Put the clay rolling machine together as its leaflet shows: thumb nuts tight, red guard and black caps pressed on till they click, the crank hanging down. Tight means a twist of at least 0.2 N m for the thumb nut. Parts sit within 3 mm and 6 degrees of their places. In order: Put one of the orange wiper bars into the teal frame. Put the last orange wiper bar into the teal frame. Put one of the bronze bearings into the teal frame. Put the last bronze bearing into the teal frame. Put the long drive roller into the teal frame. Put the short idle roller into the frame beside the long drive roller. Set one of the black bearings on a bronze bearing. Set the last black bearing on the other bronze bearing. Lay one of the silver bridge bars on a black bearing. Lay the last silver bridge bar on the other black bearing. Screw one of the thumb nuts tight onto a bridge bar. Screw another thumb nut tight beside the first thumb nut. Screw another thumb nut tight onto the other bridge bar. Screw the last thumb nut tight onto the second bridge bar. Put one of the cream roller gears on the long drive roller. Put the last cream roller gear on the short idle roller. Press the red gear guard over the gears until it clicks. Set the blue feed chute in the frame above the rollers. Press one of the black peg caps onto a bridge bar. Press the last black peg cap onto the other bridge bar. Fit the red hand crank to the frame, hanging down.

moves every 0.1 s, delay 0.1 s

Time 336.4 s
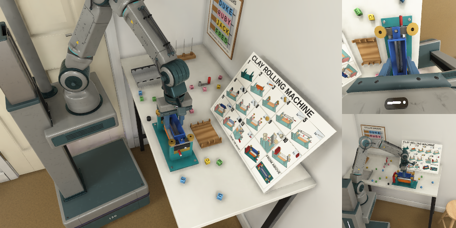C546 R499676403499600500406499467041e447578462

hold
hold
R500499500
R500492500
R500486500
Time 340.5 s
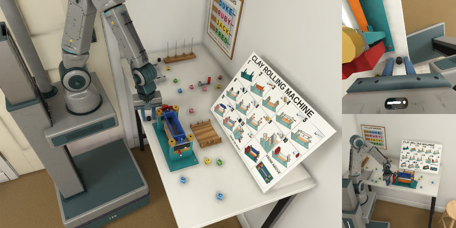C546 R473700434499600500402499478017e431571467

hold
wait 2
R500491500
R501481500
R502469499500499500500
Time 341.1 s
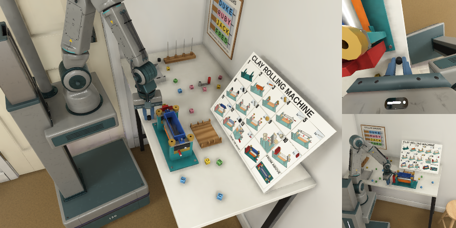C546 R473697434499600500402499478017e430570467

R505461497500498500500
R507452495500497500500
R510447492500496500500
R519451486500496501500
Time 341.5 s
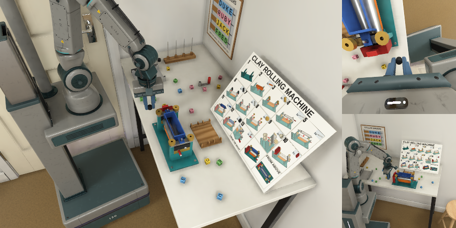C546 R476679433500600500403500475017e415566461

R529461481500496501500
R538479478500496501500
R537495477500496500500
R526507483
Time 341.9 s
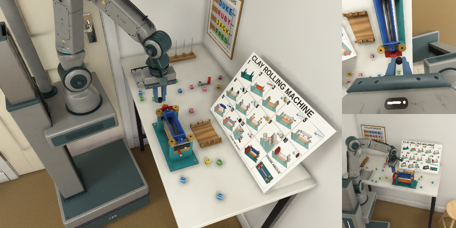C546 R488665424499600500405499469017e418567462

R512511492
R503508498
hold
hold
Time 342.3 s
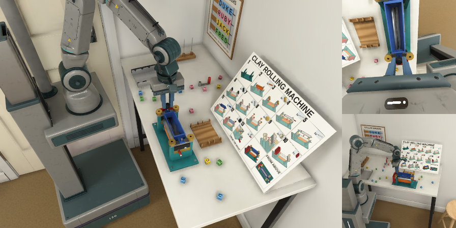C546 R493669421499600500405499468017e429570466

hold
R500501500
R500503499
R500505499
R500506500e505503504
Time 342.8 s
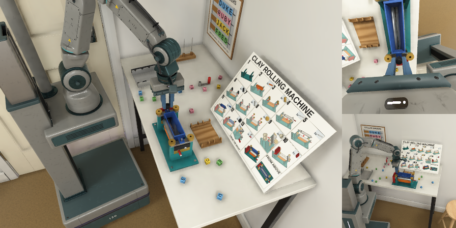C546 R493669421499600500405499468017e429570466

R500505500
R500505500
R500505500
R500506501
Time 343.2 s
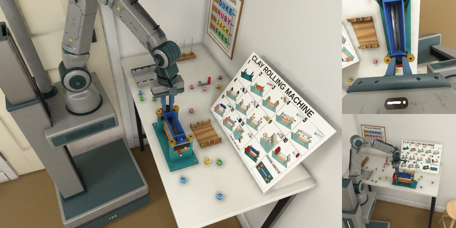C546 R493672421499600500405499468017e431571467

R500505500
R500505500
R500506500
R500508500
